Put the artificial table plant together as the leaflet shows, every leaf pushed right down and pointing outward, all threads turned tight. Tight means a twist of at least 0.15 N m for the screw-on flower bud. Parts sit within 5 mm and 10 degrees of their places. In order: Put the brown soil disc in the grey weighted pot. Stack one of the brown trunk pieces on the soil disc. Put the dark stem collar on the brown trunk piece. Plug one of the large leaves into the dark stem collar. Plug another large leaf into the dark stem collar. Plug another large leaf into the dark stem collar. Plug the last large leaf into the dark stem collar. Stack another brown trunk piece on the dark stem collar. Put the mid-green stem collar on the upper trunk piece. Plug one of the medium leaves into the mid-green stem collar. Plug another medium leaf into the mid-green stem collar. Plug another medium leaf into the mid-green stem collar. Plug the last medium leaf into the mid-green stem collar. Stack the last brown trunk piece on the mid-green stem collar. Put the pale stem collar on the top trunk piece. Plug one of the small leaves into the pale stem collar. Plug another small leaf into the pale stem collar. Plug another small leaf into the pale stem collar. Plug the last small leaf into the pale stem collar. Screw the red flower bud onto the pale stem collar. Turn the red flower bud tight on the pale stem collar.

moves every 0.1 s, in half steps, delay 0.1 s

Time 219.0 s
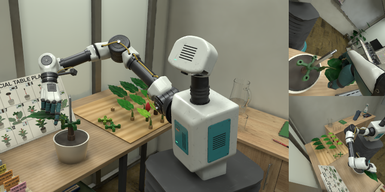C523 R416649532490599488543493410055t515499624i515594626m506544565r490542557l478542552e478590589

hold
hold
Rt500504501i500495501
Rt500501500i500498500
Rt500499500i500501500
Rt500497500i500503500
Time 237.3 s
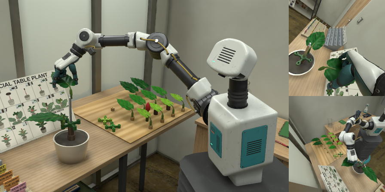C523 R419628574495600504415498447058t515496625i515593626m506544564r490542558l478541552e519583586

B498507515
hold
hold
hold
hold
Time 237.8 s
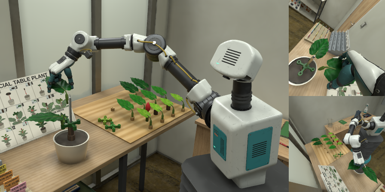C523 R416629561495600504418498442058t516495625i515593626m506544564r490542557l478541552e516583578

R508498490504512502500
R511506491506522506500
R511528491509526506500
R508548490510524505500
R504560491510516501500
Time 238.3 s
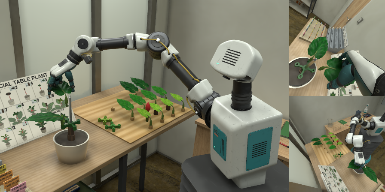C523 R417632559493599509411498454058t516495625i515593626m506544564r490542557l478541552e519581579

R500554493508506497500
R500532496
Rt499506501
hold
hold
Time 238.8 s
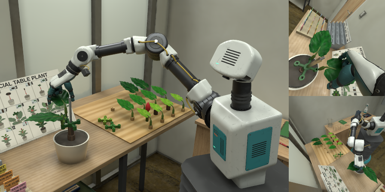C523 R417642559494599513409501458058t516495625i515593626m506544564r490542557l478541552e518582579

hold
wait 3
R503496498
R503498493500502500500
R504500488
R505502490499502498500
